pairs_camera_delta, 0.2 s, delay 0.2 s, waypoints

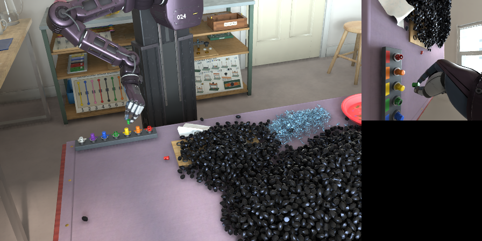R -177 -7 1340, -41 90 14, 71 41 -57, 3, tips 12 28 105, 14 50 106, 5 37 60, -8 34 54, -18 33 48. Base. Camera 733, -7 -87 -49

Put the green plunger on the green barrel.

position x=-48 y=+8 z=+8 rotation rx=-5.7 ry=+15.3 rz=+5.7 grip=-2 thumb thumb_x=+0 thumb_y=+5 thumb_z=-1 index index_x=+1 index_y=-5 index_z=-1 middle middle_x=+0 middle_y=+0 middle_z=+0 ring ring_x=+0 ring_y=+0 ring_z=+1 little little_x=+0 little_y=+0 little_z=+1 | base forward=+0 left=+0 turn_left=+0.0
